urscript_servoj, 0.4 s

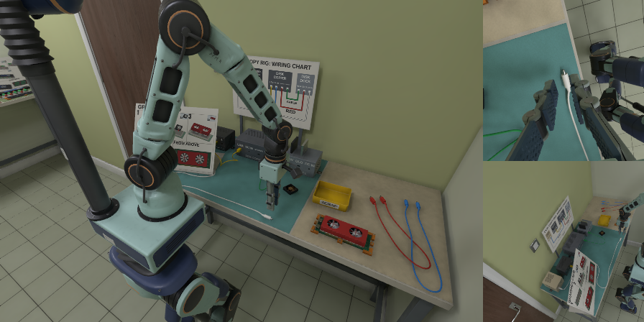R joints 73 18 31 131 -17 34 60, 275 -255 938, 0 -1 -100, -100 0 0, 20. Torso joints 382. Base. Camera -301 -499 1527, 70 45 -56, 53 -85 -2
servoj([1.2817, 0.3210, 0.5323, 2.2834, -0.3012, 0.5941, 1.0479])
rq_move(218)
set_torso([0.382])
set_base([0.000, 0.000, 0.0000])

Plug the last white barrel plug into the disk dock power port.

servoj([1.2309, 0.3704, 0.4903, 2.3162, -0.3497, 0.5132, 1.1053])
set_base([0.000, 0.000, -0.0001])
